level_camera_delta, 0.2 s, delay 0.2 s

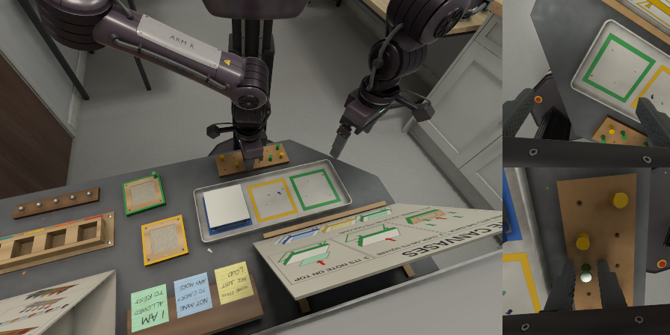R 4 588 419, 0 100 0, -26 0 96, 23. L 245 444 385, 0 100 0, -76 0 -65, 110. Base. Camera 1415, 2 83 56, 100 -2 0

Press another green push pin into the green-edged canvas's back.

R500500499499500500477 L500500500 B500500500
